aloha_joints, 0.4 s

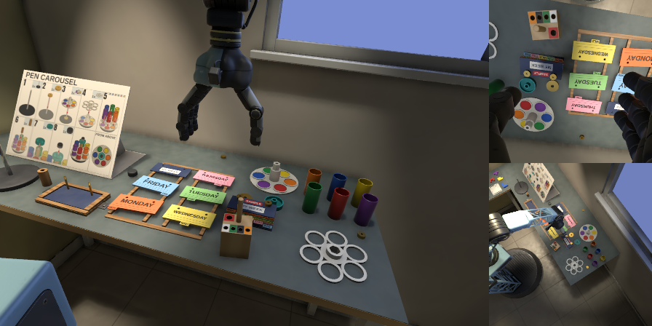R joints 44 26 28 117 -19 40 -85, 588 -202 1053, 1 -1 -100, 16 99 0, 133, tips 0 -79 176, 30 77 178, 0 77 178, -30 77 178. Torso joints 580. Camera 55 -239 1268, 88 -4 -48, 1 -100 9
[0.766, 0.455, 0.486, 2.048, -0.328, 0.704, -1.484, 0.87, 0.000, -0.079, 0.176, 0.030, 0.077, 0.178, 0.000, 0.077, 0.178, -0.030, 0.077, 0.178, 0.580]

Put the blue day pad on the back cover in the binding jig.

[0.569, 0.485, 0.472, 1.994, -0.326, 0.723, -1.251, 0.87, 0.000, -0.079, 0.176, 0.030, 0.076, 0.178, 0.000, 0.076, 0.178, -0.030, 0.076, 0.178, 0.580]
